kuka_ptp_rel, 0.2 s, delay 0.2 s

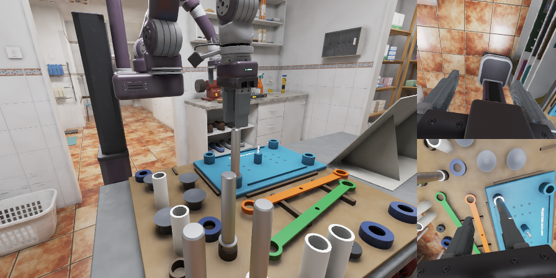R joints 78 19 24 112 2 25 -76, 135 -510 1088, 1 0 -100, 5 100 0, 45. L joints -1 25 10 108 0 37 1, 438 181 1136, 0 0 -100, 0 -100 0, 94. Torso joints 877. Base. Camera -108 -884 1192, 40 86 -32, 90 -43 -2

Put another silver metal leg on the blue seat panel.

R: PTP_REL {A1 4.46, A2 6.04, A3 -2.22, A4 -7.76, A5 -0.06, A6 3.97, A7 -4.38}
